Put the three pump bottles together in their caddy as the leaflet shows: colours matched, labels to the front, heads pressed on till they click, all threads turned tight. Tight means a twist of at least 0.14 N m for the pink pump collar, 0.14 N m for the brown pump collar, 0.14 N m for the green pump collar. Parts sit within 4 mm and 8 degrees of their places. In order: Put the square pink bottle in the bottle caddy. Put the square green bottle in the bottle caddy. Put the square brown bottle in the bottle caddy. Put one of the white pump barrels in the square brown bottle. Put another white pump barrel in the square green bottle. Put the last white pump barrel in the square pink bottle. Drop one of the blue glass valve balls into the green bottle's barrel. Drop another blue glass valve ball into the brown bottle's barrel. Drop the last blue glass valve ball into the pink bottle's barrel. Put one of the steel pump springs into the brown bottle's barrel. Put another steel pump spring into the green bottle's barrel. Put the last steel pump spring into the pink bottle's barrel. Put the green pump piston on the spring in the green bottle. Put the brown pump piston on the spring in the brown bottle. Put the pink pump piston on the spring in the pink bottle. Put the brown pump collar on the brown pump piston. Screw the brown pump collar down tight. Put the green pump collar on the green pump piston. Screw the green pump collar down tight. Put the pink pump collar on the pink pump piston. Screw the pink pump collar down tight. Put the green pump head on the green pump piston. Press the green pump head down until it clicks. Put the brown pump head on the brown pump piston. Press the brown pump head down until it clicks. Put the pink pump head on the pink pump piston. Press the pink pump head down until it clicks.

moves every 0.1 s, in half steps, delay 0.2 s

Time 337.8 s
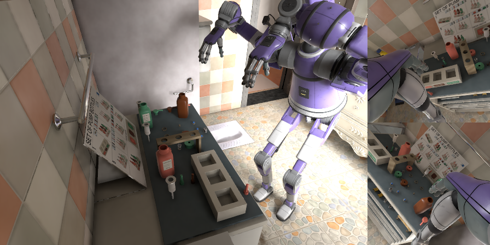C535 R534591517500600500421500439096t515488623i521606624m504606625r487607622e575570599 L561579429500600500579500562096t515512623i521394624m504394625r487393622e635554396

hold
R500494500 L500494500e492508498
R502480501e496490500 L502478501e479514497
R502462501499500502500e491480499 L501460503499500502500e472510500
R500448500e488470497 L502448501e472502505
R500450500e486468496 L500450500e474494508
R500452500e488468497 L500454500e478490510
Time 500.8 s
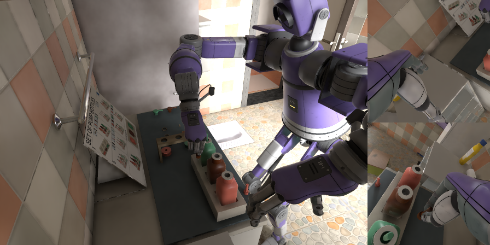C535 R510621387500600507511507401000t515536624i516555626m507544564r490542556e506567482 L545593311500600500600500494096t515512623i521394624m504394625r487393622e635571323

R552492482514536499500e522450450
R524516491507520500500
R507524500
hold
hold
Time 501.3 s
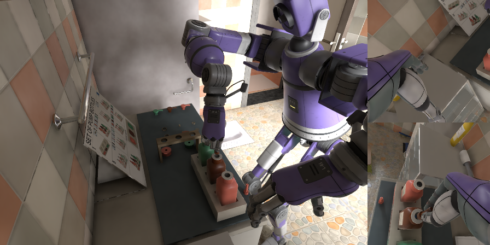C535 R523617383504598518480519404000t515536624i516555626m507545563r490542556e511552470 L545593311500600500600500494096t515512623i521394624m504394625r487393622e635572323

hold
hold
R499506497501500498500
R499510497
R502510497501500498500
R502506497
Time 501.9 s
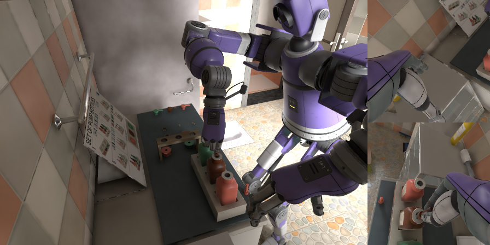C535 R523618383504598519481519404000t515536624i516555626m507545563r490542556e510553470 L545592311500600500600500494096t515512623i521394624m504394625r487393622e635571323

R501504498497500501500
R498504499495500501500
R500504504485500503500
R501506510476500505500
R502506513474500506500
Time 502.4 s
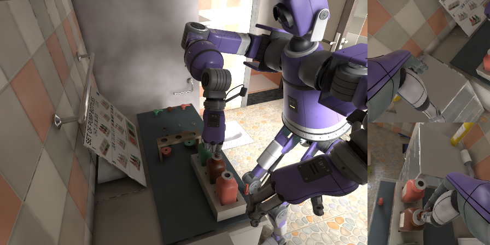C535 R523620382504599516481516403000t515536624i516555626m507545563r490542556e510554470 L545593311500600500600500494096t515512623i521394624m504394625r487393622e635571323

R503508511476500505500
R502510508485500503500
R500512504
R499508502
hold
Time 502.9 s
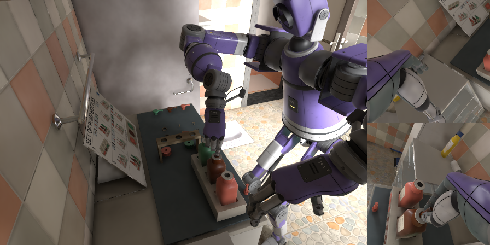C535 R524622384500600497480497402000t515536624i516555626m507545563r490542556e508558480 L545592311500600500600500494096t515512623i521394624m504394625r487393622e635571323

hold
Rt502510497i502490497r500501500
Rt501505499i501495499
Rt500499500i499500500r500499500
Ri500501499r500499500
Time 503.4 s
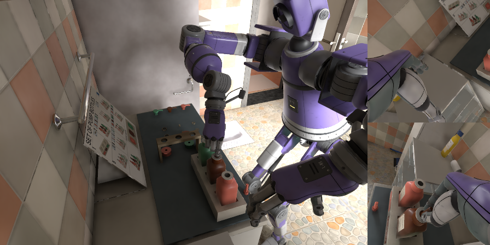C535 R524623384500600497480497402000t515536624i517555626m507545563r490543556e507559480 L545592311500600500600500494096t515512623i521394624m504394625r487393622e635571323

Rt500498500i500501499
Rt500498500i500502500
R500496500t500497500i499503500
R501478498500498500500t500494500i499508500m500499504r500499504e503480502
R509462496500492500500t500496500r500499505
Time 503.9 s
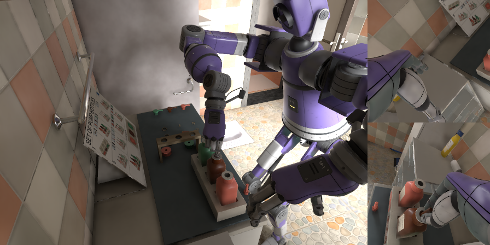C535 R524623384500600497480497402003t515533625i516557626m507545563r490542556e507559480 L545592311500600500600500494096t515512623i521394624m504394625r487393622e635571323

R538468487502472501500t500498500m500498505r500499505
R566488478503452499500m500500506r500499506
R583524469503440499500
R583558469502440501500m499501504
R573582473502446501500r500500501e505558440
